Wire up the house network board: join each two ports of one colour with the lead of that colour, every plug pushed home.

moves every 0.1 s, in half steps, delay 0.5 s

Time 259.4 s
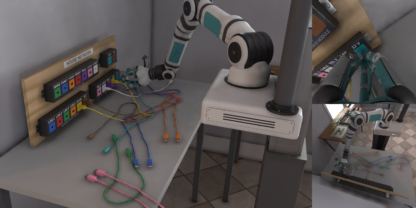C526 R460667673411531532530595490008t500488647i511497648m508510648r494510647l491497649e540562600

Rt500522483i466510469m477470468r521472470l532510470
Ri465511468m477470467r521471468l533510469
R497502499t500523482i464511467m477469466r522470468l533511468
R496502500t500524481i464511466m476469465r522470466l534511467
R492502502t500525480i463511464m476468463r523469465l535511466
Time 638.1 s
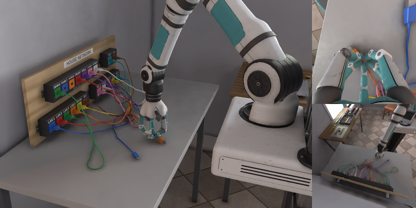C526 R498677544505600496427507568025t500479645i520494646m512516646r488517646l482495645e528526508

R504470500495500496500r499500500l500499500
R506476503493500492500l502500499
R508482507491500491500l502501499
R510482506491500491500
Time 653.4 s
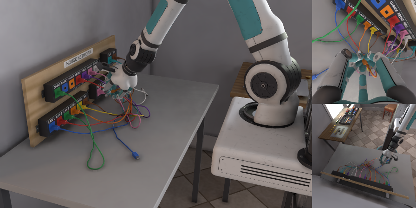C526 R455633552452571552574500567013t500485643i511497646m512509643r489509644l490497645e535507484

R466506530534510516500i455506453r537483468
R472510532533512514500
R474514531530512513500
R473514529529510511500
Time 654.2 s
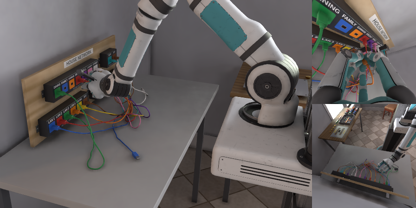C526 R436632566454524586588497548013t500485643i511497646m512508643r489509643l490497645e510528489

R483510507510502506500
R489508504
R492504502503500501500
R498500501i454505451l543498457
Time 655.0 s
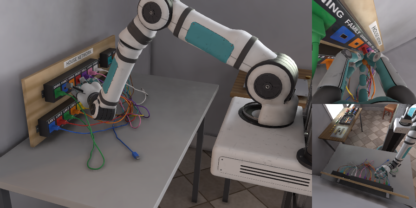C526 R427637572458501591591496542013t500485643i511497646m512508643r489508643l490497645e499548493

hold
hold
R503498501i454505450r537484468l544498456
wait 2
R503498501
hold
Rt500524481i454505449m462485468l544497456
R497498502499498503500
R491496505501498506500
R488496507
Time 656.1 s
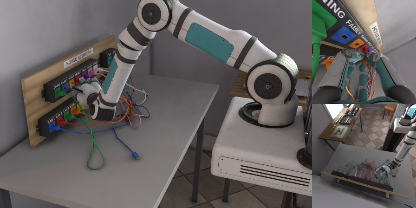C526 R427637572458501591590496542013t500485644i511496646m512508643r489508643l490496645e499548493

R487496505
R489498504500498500500i454504448l544496455
R492498502
R497498502
hold
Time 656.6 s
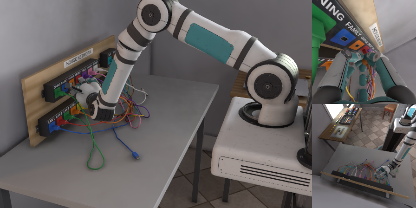C526 R425637573457499590590498543013t500485644i511496646m512508643r489508643l490496645e499549493

Rt500526480i458514458m475473467r525473467l540514460
hold
hold
hold
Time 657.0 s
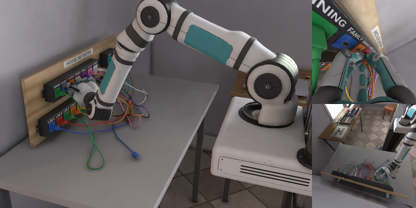C526 R423637573456499590590498544013t500485644i511496646m512508643r489508643l490496645e499550493

hold
hold
R500498500
R498500501
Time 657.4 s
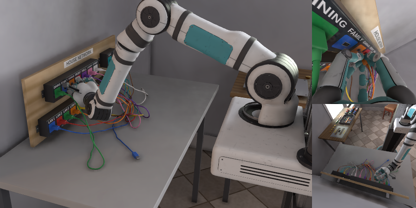C526 R423637573456499590590498544012t500485643i511497646m512507643r489507643l489498645e499550493

R496500500
R497498502
R497496502
R497498502
R497498502
R497498502
R497498502
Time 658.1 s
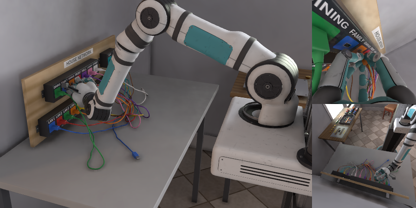C526 R422637573456499590590498544012t500485643i511497646m512507643r489507643l489498645e498551493

hold
hold
hold
hold
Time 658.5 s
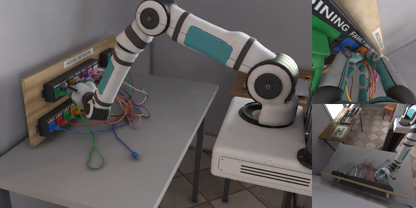C526 R421637574456499590590498544012t500485643i511497646m512507643r489507643l489498645e498551493

R498498501500504500500
R496498500498506501500
R494498501498506501500
R494498501500506500500
R494498501500506500500
hold
R495498503500504500500
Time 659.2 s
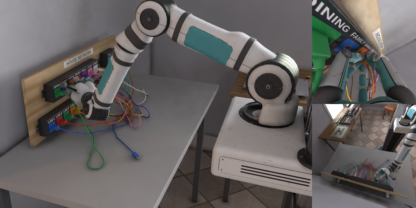C526 R421637574457499590590498543012t500486643i511497646m512507643r489507643l489498645e498552493

hold
hold
hold
hold
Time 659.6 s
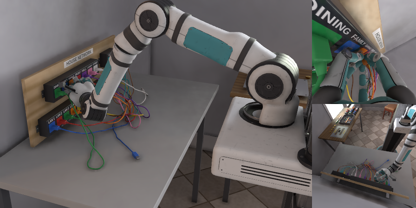C526 R420637574459499591591498541012t500486643i511497646m512507643r489507643l489498645e497553492

R498498501t500523483i461512463m477475471r523475471l537510465
R500498500t500511492i478506482m486487487r514487487l521505483
R503498501500500500500t500497501i501499497m499503500r501503500l498498498
R503498501500494500500t500492503i511496500m503510503r496510503l489496501
R507498501500486500500t500491504i512496501m504512504r496512504l488495502
R513498499498480501500t500490504m503512504r497512504l490497502
R518498499498476501500t500494502i504498501m500507502r500509503l496499501
R516498500498474501500t500499500m499502500r501502500
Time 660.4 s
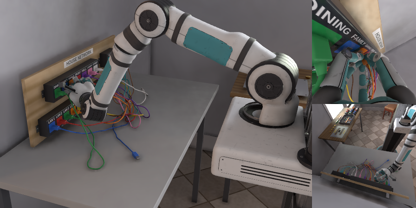C526 R420637574458499591591498542013t500485643i512497646m512508643r488508643l489497645e497552493

R516500500500474500500t500502499i499500500m498499499r502499499
R516500500500474500500m499498500r501497499
R514500501499472503500
R514498501499474503500
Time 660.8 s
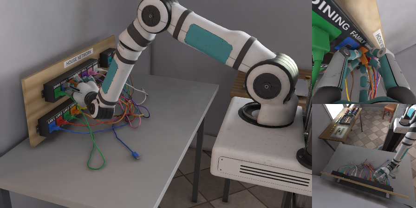C526 R422637573446500584584499554034t500475647i523493646m515520647r485520647l478493646e501549496

R511498499500484500500
hold
hold
hold
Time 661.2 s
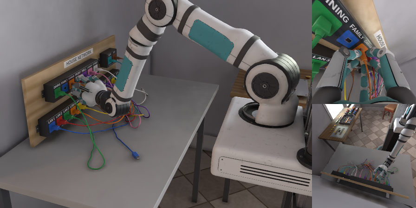C526 R424637573430500571571500570031t500476647i522493646m514519647r486519646l478493646e506546502

hold
R504498503t500503500i497501500m498496500r502498500l503501500
Rt500505500i496502500m497495500r503496500l504501500
Ri496502500m496495499l505501500
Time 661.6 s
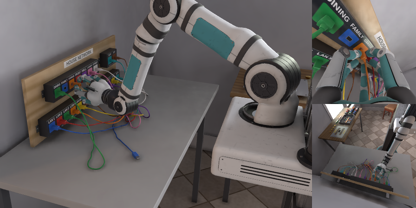C526 R425637573425500566566500575030t500477647i522493646m513519647r486519646l478493646e508546505

Rt500505500i495502500m496495499r503496500l505501500
R500498500t500505500i495501500m496495500r503496500l505502500
R497496499t500505500i495501500m497496500r503496500l505502500
R495496498t500505500i495501500m497496500r503496500l505502500
R493496499t500505500i495502500m496495500r503496500l505502500
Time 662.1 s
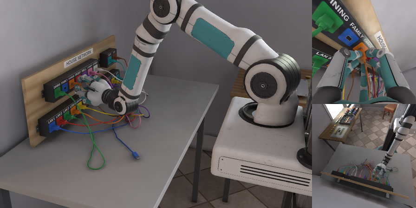C526 R425637573425500566566500575024t500480647i520494647m512516647r488517647l480494647e508546505

R489496501t500499500i495502500m499499500r500499500l500500499
R483496503t500501499i498501499m498497498r502497498l503500498
R477496504t500509494i486504490m491486489r510487490l515504490
R471496505t500506497i492502494m494491494r506491494l510502495
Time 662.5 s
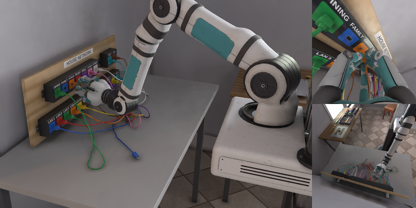C526 R424637573425500566566500575013t500486647i515495647m508511647r491512647l485495647e508546505

R463494507r506492495
R455494509i493501496
R455494509
hold
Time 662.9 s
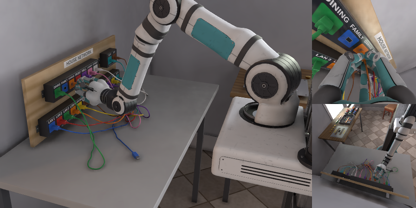C526 R424637573426500567567500574011t500487646i512497647m507511647r491512647l486497647e507547504

hold
R471496505
R482496501
R487496498
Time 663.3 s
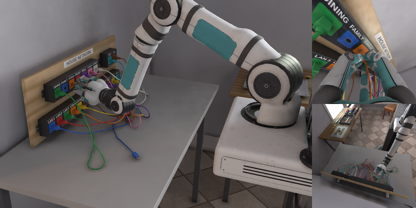C526 R423637574427500568568500573011t500489645i512498646m507512647r492513647l487498646e506547504

R489496492
R488496491m494490495
R486496492
R485496494t500504498i492502496m494490495r506491495l510502495
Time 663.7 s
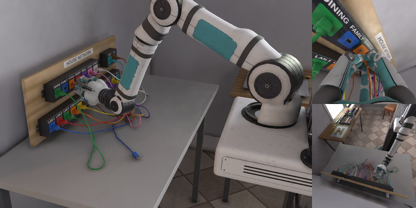C526 R423637573427500568568500573011t500490645i512498646m507513647r492514647l487499646e506547504

R483496498t500505497i490502495m493489494r506490494l511502494
Rt500506497i489502494m493488493r506489494l512503493
R487498498t500507496i488503493m492487492r507488493l514503492
Rt500508496i487503492m491486491r508487492l515503492
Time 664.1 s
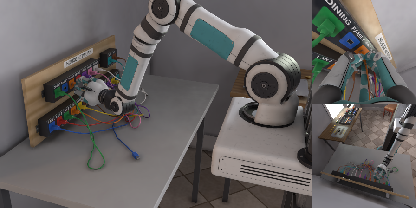C526 R423637572426500568568500574010t500489645i512497646m507511647r492512647l487497647e506546503

Rt500508495i486504491m491486491r509487491l516504491
Rt500509495i485504491m490485490r509486490l517504490
Rt500510494i484504490m489484489r510485489l518504489
Ri483505489m489483488r511484488l519505488
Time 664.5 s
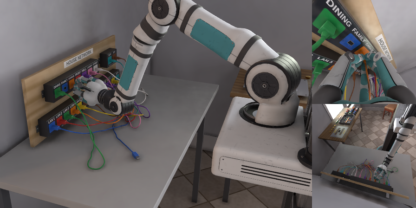C526 R422637572426500568568500574008t500490645i512497646m506511647r493511646l487497647e506547503

Rt500511493i482505488m488482487r511483487l520505487
Rt500512493i481505487m487481486r512482487l521505486
R484496500t500513492i480506486m487480485r512481486l522506485
R477496504i479506485m486479484r513480485l523506484
R472498507t500514491i478506484m485478483r514479484l524506483
R465498508t500515490i477506483m485478481r514479482l524506482
Ri476507483m484477481r515478482l525507482
Rt500516490i475507482m483476480r515477481l526507481
Rt500517489i474507480m483475479r516476480l527507480
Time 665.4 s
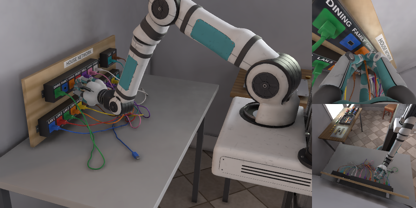C526 R422637572427500568568500573007t500491645i511498646m507511647r493511646l488498646e506547503

Rt500517488i473507479m482474478r516475479l528507479
Rt500518488i472507479m482473477r517474478l529507478
Rt500518487i471508477m481473476r517474477l530508477
Rm481473475
R476498506t500511491i479505484m486480483r512481484l521505484
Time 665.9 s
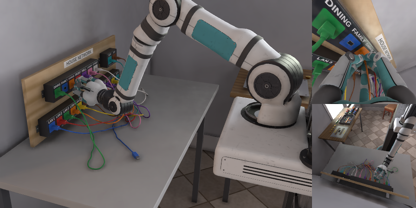C526 R422637572427500569569500573007t500491645i511498646m507511646r494511646l489498646e506547503

R485498506t500497498i496499495m497495494r502495495l504499495
R496498505t500487502i509495501m506506500r494506500l491495500
R505498502t500486503i511495501m507509501r493508501l489495501
R509496500t500487503i512495502m508510502r491509502l489495502
R512496498t500495501i507498501m507509502r494507502l494498501
R517496493i502499501m502502501r498502501
R519496489t500501500m500499500r501500500
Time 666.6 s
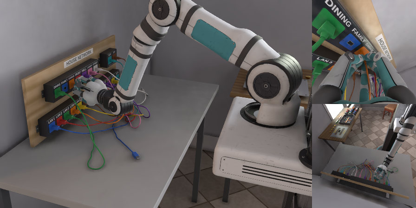C526 R422637573427500568568500573009t500489644i512497645m507511645r493511645l488497645e506547503

R521494488497500499500m498498500l501500500
R525494484494500494500t500501500r501499500
R535490476493502488500
R544488469491502484500
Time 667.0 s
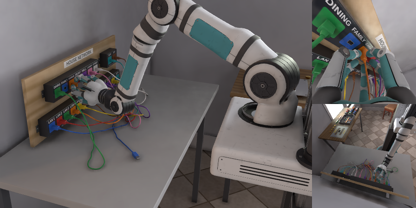C526 R423637572425500567567500575034t500476647i523492646m515520647r485520646l477492646e507545504

R548488462487500480500
R550490458484500475500
R552494453484496468500
R552498450485490460500
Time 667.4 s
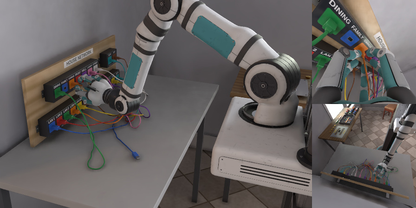C526 R428636569425504567567500575031t500477647i523492647m514519647r486519647l478493646e510539502

R552498450487484452500
R551498449487480448500
R553500448487478448500
R553504448488474445500
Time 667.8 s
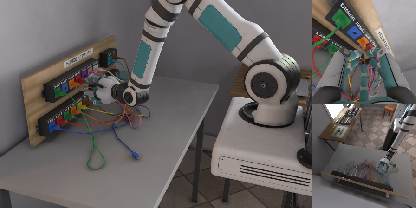C526 R438635561428523565566496575030t500477647i523492647m513519647r486519647l478493646e518525496

R551514449486468437500
R551522451484464434500
R537520468486474450500
R520512482490484474500
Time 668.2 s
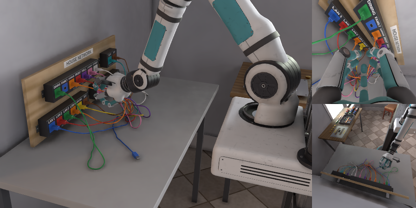C526 R450636549434554553552482583030t500477647i523492647m513519647r486519647l478493646e531511487

R509508488492488486500
R508508489491488489500
R511508491491488489500
R511508491493488488500
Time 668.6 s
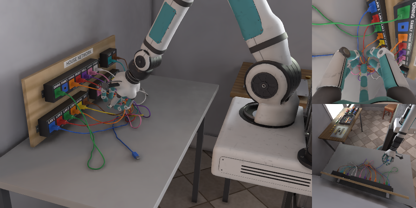C526 R462640538455583533521474594030t500477647i523492647m513519647r486519647l478493646e538505482

R513508490495488487500
R513508490494490485500
R511508491494490485500
R516514487491484484500
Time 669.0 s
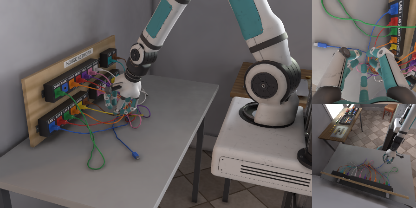C526 R464643535463590524509478597030t500477647i523492647m513519647r486519647l478493646e537506483

R528528473486468476500
R539542463480456468500
R542550456478454469500
R538552461478458473500
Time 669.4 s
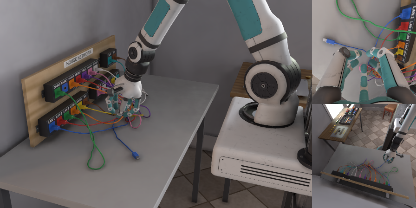C526 R467645532471594517499482598030t500477647i523492647m513519647r486519647l478493646e536507484

R527550474481468478500
R516546484483482482500
R508538493486492487500
R502530499490498490500
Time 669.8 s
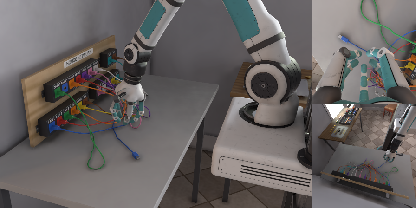C526 R473653526488599501471496596030t500477647i523492647m513519647r486519647l478493646e531511488

R501522502493500492500
R503516501
hold
R502500499500502500500
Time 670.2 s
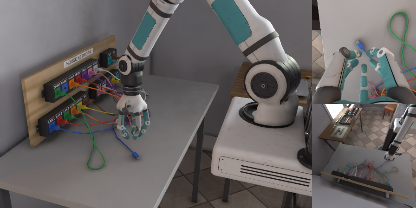C526 R479663520505599486453515587030t500477647i523492647m513519647r486519647l478493646e523519494

hold
R500498500
hold
hold
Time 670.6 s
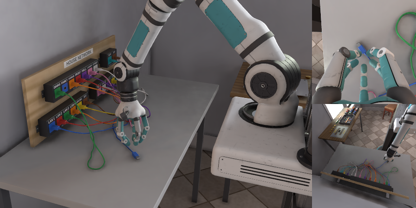C526 R479668520510598482454520586030t500477647i523492647m513519647r486519647l478493646e520523496

R506514490500498500500
R510528481
R512534480501500502500
R510530485504500503500
R507524492
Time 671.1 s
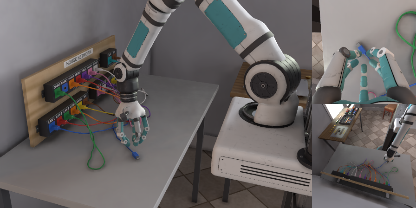C526 R479668520510598482454521587030t500477647i523492647m513519647r486519647l478493646e520523496

R504518495504500503500
R502512499
R502506499
hold
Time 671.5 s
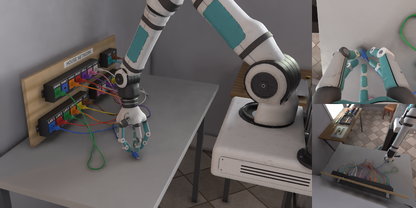C526 R480674516509598482454520586030t500477647i523492647m513519647r486519647l478493646e517526496

hold
R500502504i496502500m498497500r502497500l502501500
R498502505i495502500m497496500r503496500l504502500
Ri495502500m497496500r503496500
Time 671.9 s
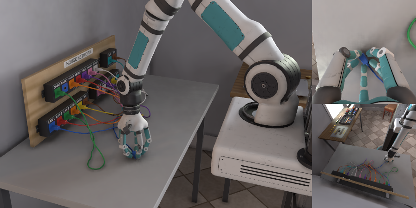C526 R481678516508598485454518587031t500477647i523492647m513519647r486519647l478493646e516527497

Ri494502500m497495500r503496500l504502501
Ri494502499m498497499r500500499l504501500
Rt500502499i494502499m500500499l505501500
Ri494502499r500501499l506502499
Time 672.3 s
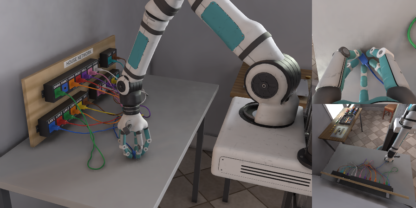C526 R480678516508598484454518587029t500475647i520493647m512517647r487517647l480493646e516527497

R501502502500500500500i499500499m498498499r501499499l501500499
R501494502496500497500t500512495i487504492m490486492r509488493l514504492
R500484504491500496500t500521489i475508481m483476482r517477483l526508481
R498474505484500493500t500527484i467510472m479470473r521472475l534510472
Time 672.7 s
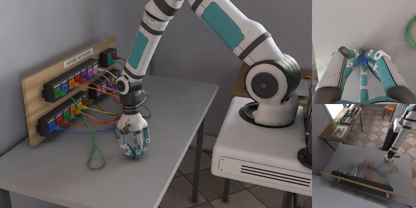C526 R480678516508598484454518587027t500474647i514495647m511515647r488516647l484495647e516528497

R498468508482500492500m481474475l533510473
R499470507484500493500m482476477
R498478505490500494500
R499488503r519479479
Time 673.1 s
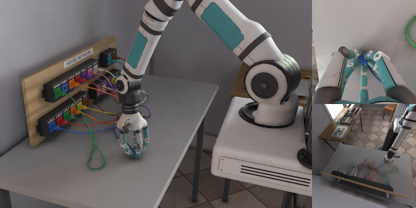C526 R480677517511598481454522586017t500479645i512497646m508511645r490512645l486496646e516528498

hold
hold
hold
hold
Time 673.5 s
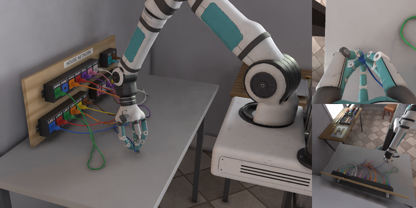C526 R480671518516594470455534583014t500478646i512497645m507508643r491509643l486497646e517529500

R502498499
hold
hold
hold
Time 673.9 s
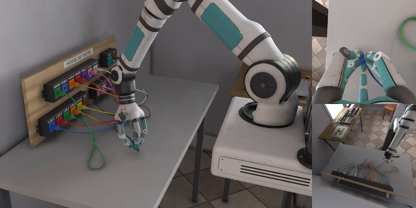C526 R479670518516594470456534583014t500477646i512497645m507508643r491508643l486497646e517529500

hold
hold
hold
hold
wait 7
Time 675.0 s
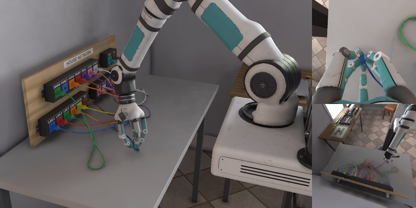C526 R479670518516594470456534583014t500477646i512497645m507508643r491508642l486497646e517529500

hold
hold
hold
hold
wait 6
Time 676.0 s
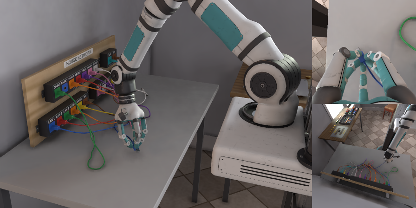C526 R479670518516594470456534583014t500477646i512497645m507508643r491508642l486497646e517529500

hold
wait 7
R502486503497522499500
R503472505497544499500t500530479i464511466m479473471r522475472l537510466
R503460510495560498500t500531478i462512464m479472469r522474471l539510464
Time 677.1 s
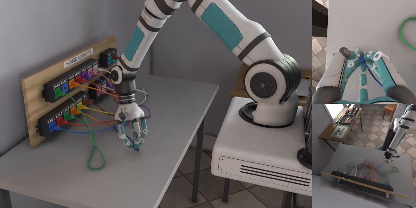C526 R479670518516594470456534583014t500477647i512497645m507508643r491508643l486497646e517529500

R501454511493568499500
R500454516494572501500
R496452521496572500500t500532478
R488450527496572500500
